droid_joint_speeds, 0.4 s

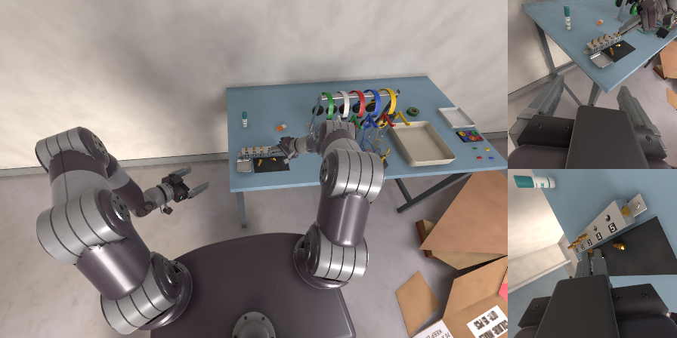R joints 20 47 54 48 80 44 -54, 576 -213 77, 48 56 -68, -35 -59 -73, 8. L joints 22 40 38 107 -71 -65 -7, 444 137 149, 56 -69 -45, -79 -62 -3, 94. Torso joints 779. Camera 12 -13 841, 53 -10 -84, -18 -98 0

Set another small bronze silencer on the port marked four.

[-0.08, 0.00, 0.22, -0.44, -0.16, -0.10, -1.31, 0.95, 0.00, 0.00, 0.00, 0.00, 0.00, 0.00, 0.00, 0.00, 0.000]
